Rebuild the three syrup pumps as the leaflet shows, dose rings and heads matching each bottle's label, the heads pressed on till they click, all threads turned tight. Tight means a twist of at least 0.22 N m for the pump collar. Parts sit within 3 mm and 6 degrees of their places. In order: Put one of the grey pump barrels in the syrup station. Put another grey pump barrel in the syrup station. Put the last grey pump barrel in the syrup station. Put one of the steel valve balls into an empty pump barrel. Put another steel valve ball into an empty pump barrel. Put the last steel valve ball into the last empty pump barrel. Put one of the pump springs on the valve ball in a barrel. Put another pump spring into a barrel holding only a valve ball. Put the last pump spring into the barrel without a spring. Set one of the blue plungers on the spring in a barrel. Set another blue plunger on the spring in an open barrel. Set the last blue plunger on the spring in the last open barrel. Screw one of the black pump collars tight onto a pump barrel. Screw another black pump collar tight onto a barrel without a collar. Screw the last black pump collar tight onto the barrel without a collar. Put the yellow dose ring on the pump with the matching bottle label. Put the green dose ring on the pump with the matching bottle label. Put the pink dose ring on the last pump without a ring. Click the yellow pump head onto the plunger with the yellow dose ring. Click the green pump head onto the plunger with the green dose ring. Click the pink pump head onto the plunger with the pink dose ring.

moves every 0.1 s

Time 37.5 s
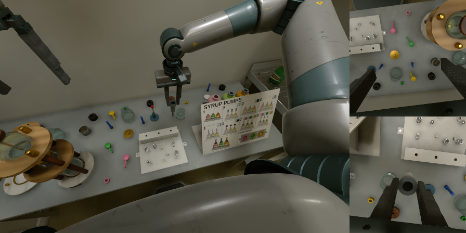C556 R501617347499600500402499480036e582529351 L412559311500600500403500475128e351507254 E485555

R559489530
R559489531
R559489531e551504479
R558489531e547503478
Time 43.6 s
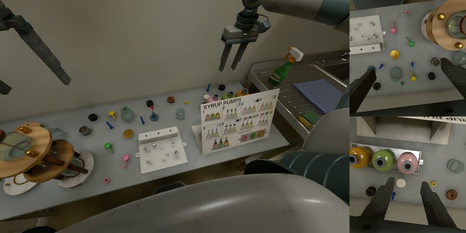C556 R564594381500600500402500480052e629531325 L412559311500600500403500475128e351507254 E485555

R500497499
hold
R500499499
B499500500
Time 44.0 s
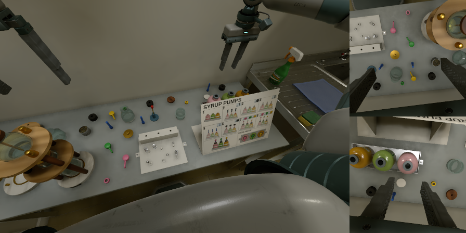C556 R564594381500600500402500480052e629530325 L412559311500600500403500475128e351507254 E485555

B490500498
B475500495
B462501493
B458501492
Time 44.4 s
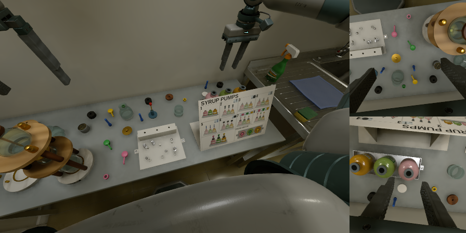C556 R565594380500600499402500480052e631530319 L413560310500600499403500475128e352507249 E485555

B463501493
B476500496
hold
hold
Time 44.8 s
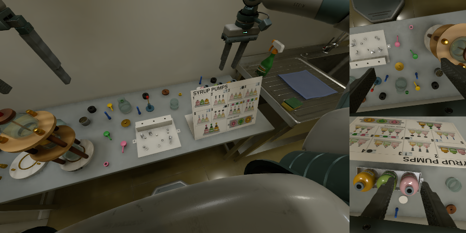C555 R564593383500600501402500480052e628531329 L412559312500600501403500475128e350508258 E485555

hold
hold
hold
hold
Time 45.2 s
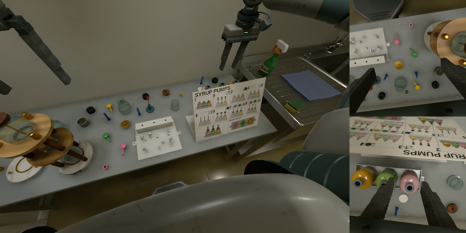C556 R565594380500600500402500480052e629530324 L412559311500600499403500475128e351507253 E485555

hold
hold
hold
hold
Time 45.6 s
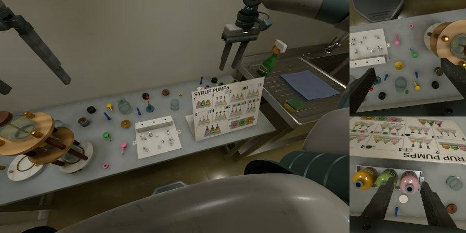C556 R564594381500600500402500480052e629531325 L412559311500600500403500475128e351507254 E485555

hold
hold
hold
R485507496500502500480
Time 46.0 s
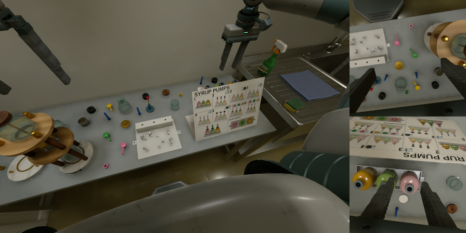C555 R564593381500600500402500480052e629530325 L412559311500600500403500475128e351507254 E485555

R469516494500503500500
R454523490500505500500
R446526488500506500500
R443528487500506500500e464500527
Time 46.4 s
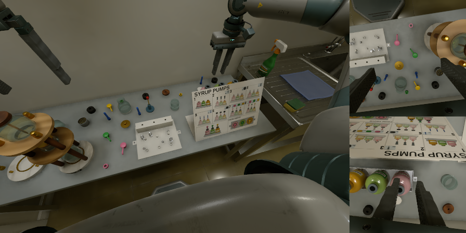C556 R554599379500600500401500484032e622531331 L412559311500600500403500475128e351507254 E485555

R443528487500507500500
R443528487500507501500
R443529487500507501500
R443529487500506501500
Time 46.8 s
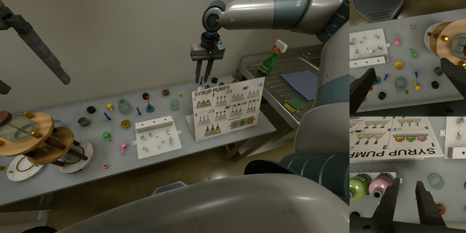C556 R532610375501600500400501493032e609532341 L412559311500600500403500475128e351507254 E485555

R443529487500506500500e452507525
R444530485501506501500e450508523
R445532482501506501500
R449534478500507501500
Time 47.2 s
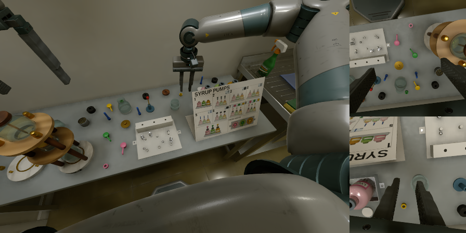C556 R513621370501600500400501500032e593534349 L412559311500600500403500475128e351507254 E485555

R454536473500507501500
R462539468500507501500
R469541463500506501500
R476543458500506500500
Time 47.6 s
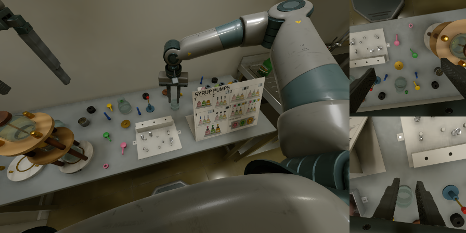C556 R499634361500600500400500509032e580541354 L412559311500600500403500475128e351507254 E485555

R482543455500506500500e473524507
R487544454500506501500e475527505
R490544456500506501500e478529504 Le500503502
R493542462500506501500
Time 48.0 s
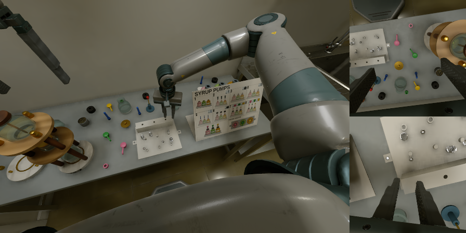C556 R493649346501600500401501516032e571550356 L412559311500600500403500475128e351507254 E485555

R495538470500505501500
R497533481
R499528490500502500500
R500518496
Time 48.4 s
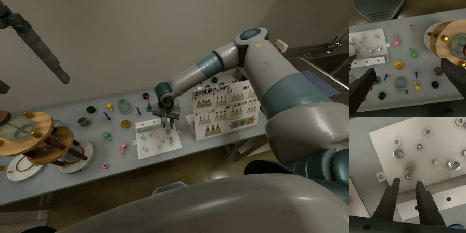C556 R491661338500600500402500520032e566559356 L412559311500600500403500475128e351507254 E485555

hold
hold
hold
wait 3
R502499500
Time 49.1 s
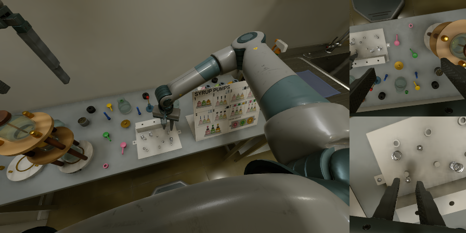C556 R491664338500600500402500521032e566561356 L412559311500600500403500475128e351507254 E485555

R503499500
hold
hold
hold
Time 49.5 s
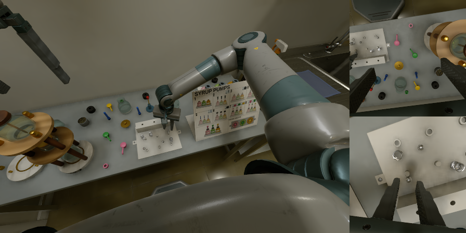C556 R492664338500600500402500521032e566561356 L412559311500600500403500475128e351507254 E485555

R500509499
R499518500
R499522499
R500520500
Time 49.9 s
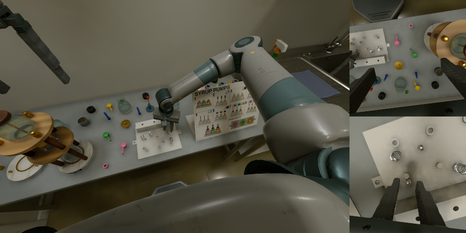C556 R491669338500600500402500521032e565564356 L412559311500600500403500475128e351507254 E485555

R501517500
R501513499
R501508499
hold
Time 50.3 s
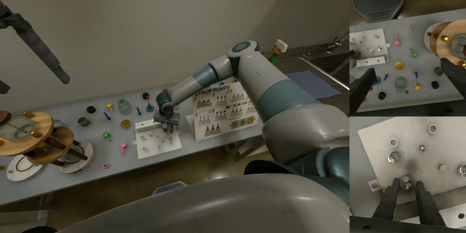C556 R491674338500600500402500521032e565568356 L412559311500600500403500475128e351507254 E485555

hold
hold
R501499499500500500478
hold
hold
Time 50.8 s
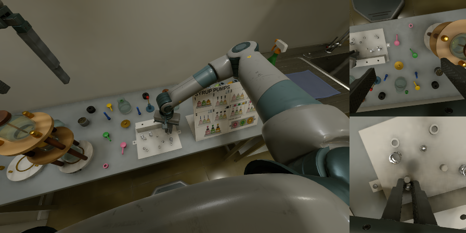C556 R492674338501600500402501521013e565568356 L412559311500600500403500475128e351507254 E485555

hold
hold
hold
R497487499e500490501
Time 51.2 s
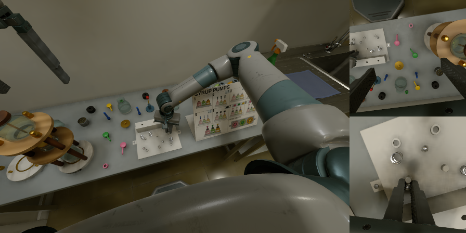C556 R492674338501600500402501521013e564568356 L412559311500600500403500475128e351507254 E485555

R497475496e503482502
R498461486e502476502
R500455475e502474502
R504455465e501474502
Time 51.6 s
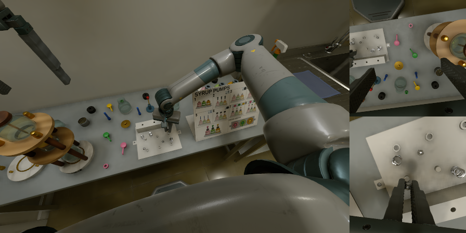C556 R491664334501600500402500521013e565562356 L412559311500600500403500475128e351507254 E485555

R505457461e496476501
R506461460e494479501
R505467463500500500500e493480501
R504478474
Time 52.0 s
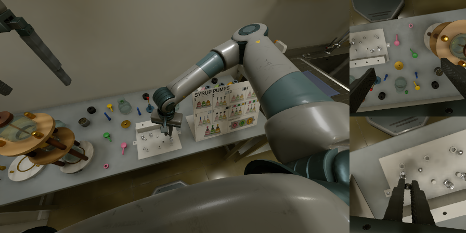C556 R492653323500600501402500521013e563554357 L412560311500600500403500475128e351508255 E485555

hold
hold
hold
hold
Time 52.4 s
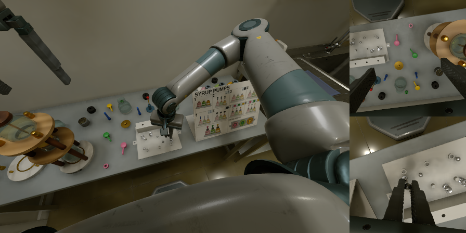C556 R493648318500600500402500521013e562552357 L412559311500600500403500475128e351508254 E485555

B504500501
B514500503
B526500505
B535500507
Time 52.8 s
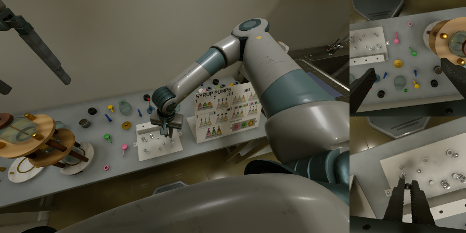C555 R493648320500600501402500521013e562552359 L412559312500600500403500475128e350508257 E485555

B538500508
B533500507
B521500504
hold
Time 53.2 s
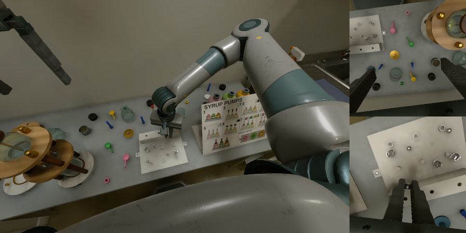C556 R493649317501600499402501521013e563552354 L413560310500600499403500475128e352507251 E485555

hold
hold
hold
hold
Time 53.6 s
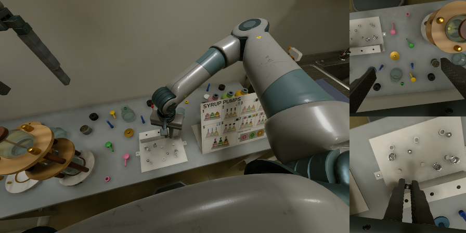C555 R493648318500600501402500521013e562552358 L412559311500600500403500475128e351508256 E485555

hold
hold
hold
hold
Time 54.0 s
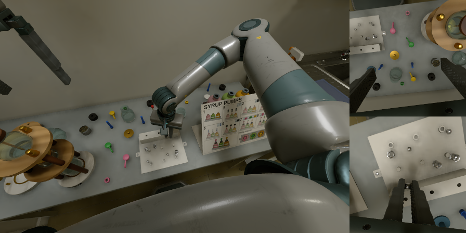C556 R493648318500600500402500521013e563552356 L412560311500600499403500475128e351508254 E485555

hold
hold
hold
R508482506
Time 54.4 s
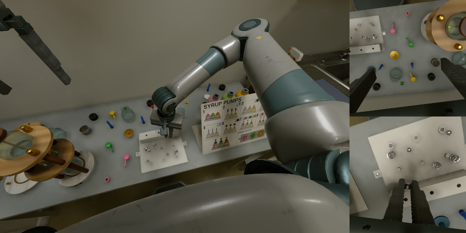C556 R493648318500600500402500521013e562552357 L412560311500600500403500475128e351508254 E485555

R516466513
R528461525
R539469534
R546480541e567483486
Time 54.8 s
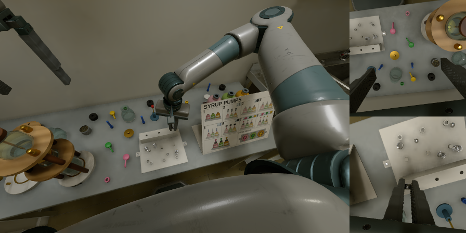C556 R499639324500600500402500521013e576544355 L412560311500600500403500475128e351508254 E485555

R549488545e565489482
R550494547e562494480
R550497547e557498479
R550497547e552500478
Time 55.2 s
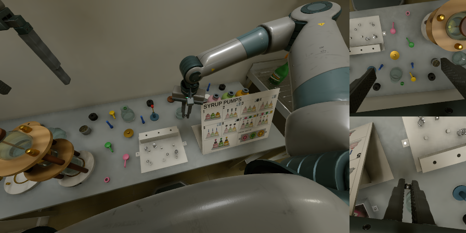C556 R515634339500600500402500521013e598540348 L412559311500600500403500475128e351507254 E485555

R551497546e549502477
R552498546e544504477
R553497545e539501477
R554497542
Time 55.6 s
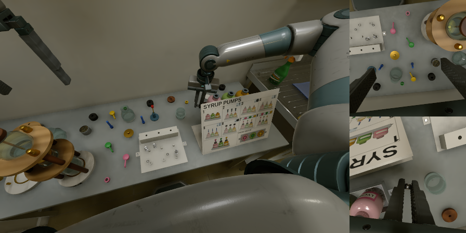C556 R532634355500600500402500521013e614541340 L412560311500600500403500475128e351508254 E485555

R556497540
R558497536
R561497533
R562497529e530504475
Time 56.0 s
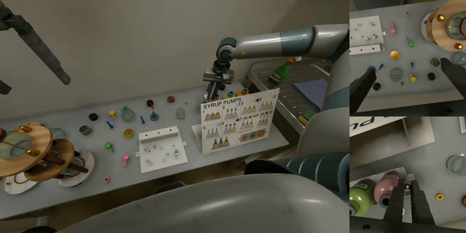C556 R554633370500600500402500521013e626543331 L412559311500600500403500475128e351508254 E485555

R563497526e528503475
R564497524e525503476
R564497523
R565497523
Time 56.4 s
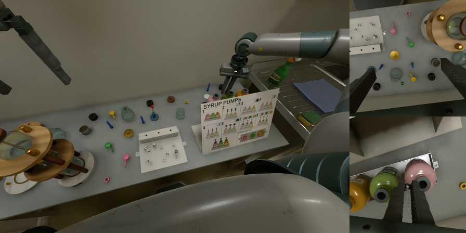C556 R576632379500600500402500521013e636544322 L412559311500600500403500475128e351508254 E485555

R565497523
R564498523
R563499522e508503491
R558502520
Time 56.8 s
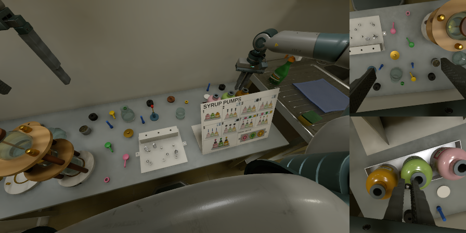C556 R598632387499600500402499521013e641547316 L412559311500600500403500475128e350508254 E485555

R550505517
R537511512
R524515508
R513516504
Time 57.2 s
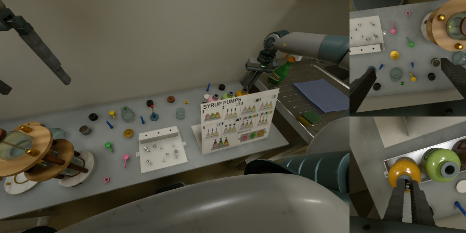C556 R611635392500600500402500521013e642548315 L412559311500600500403500475128e350508254 E485555

R505514501
R501509500
R499504499
hold
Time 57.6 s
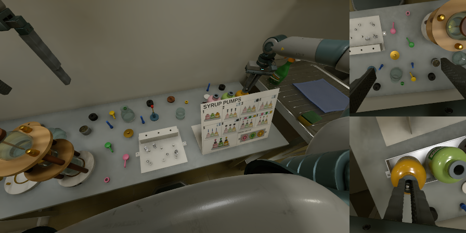C556 R614640393500600500402500521013e641550315 L412559311500600500403500475128e350508254 E485555

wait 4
R499498498
R498498498
hold
hold
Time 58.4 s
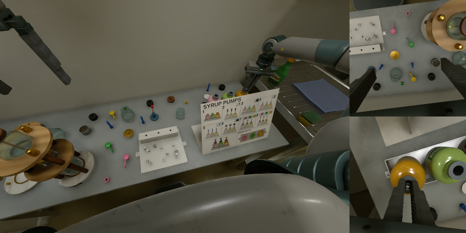C556 R613640393500600500402500521013e641550315 L412559311500600500403500475128e350508254 E485555

R499498499
hold
hold
R499498499500500500511
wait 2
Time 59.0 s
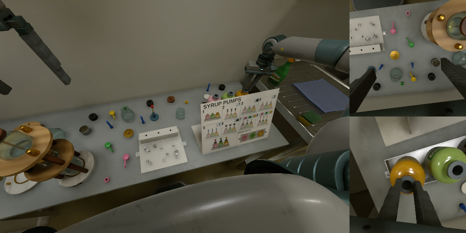C556 R613640393500600500402500521024e641550315 L412559311500600500403500475128e350508254 E485555

hold
R495492497500498500508
R487481493500494500500
R473476486500488500500
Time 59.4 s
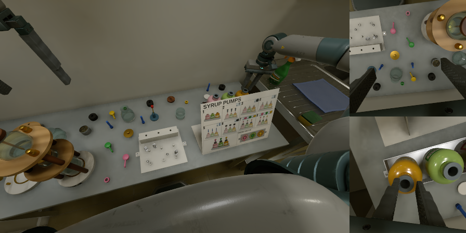C556 R612638392500600500402500519032e642549315 L412559311500600500403500475128e350508254 E485555

R458480478500481500500e500491499
R446488473500477500500e497492503
R441496470500475500500e493494508
R438500470500475500500e489495513
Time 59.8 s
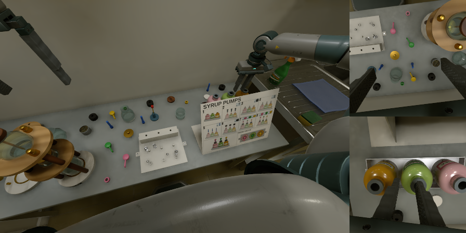C555 R596633385500600501400500494032e641547315 L412559311500600500403500475128e350508255 E485555

R438502470500475500500
R438502470499475500500
R438502469499475500500
R438502469499475501500
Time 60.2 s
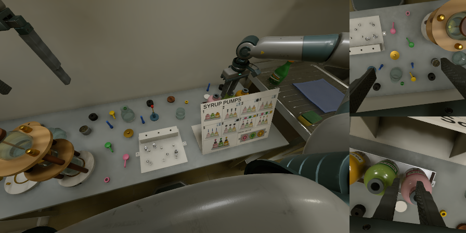C556 R572634374501600501408501462032e637545321 L412559311500600500403500475128e351508255 E485555

R438502469500475501500e474496526
R439503469500475501500e468494529
R439503469500475500500
R439503470499474500500
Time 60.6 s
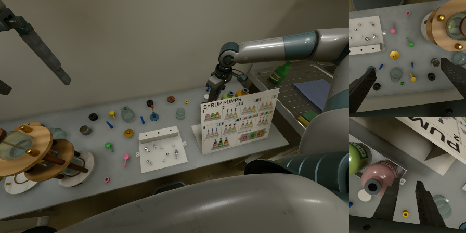C556 R551635364501600501423501436032e627544330 L412559311500600500403500475128e351508255 E485555

R439502470499474501500
R439503470499475501500e453497532
R439503469500475501500
R440504467500475500500
